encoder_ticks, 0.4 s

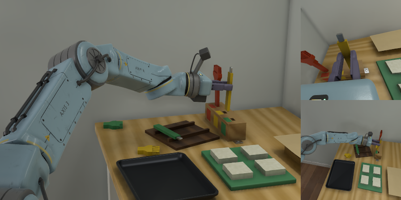R joints -14 67 -32 55 -87 50 -75, 853 -137 150, 57 -81 -13, -82 -57 -1, 18. Torso joints 454. Camera -421 -431 528, 88 36 -31, 37 -93 -1
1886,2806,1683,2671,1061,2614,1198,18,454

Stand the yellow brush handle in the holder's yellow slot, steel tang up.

1896,2841,1664,2645,1044,2615,1217,0,454
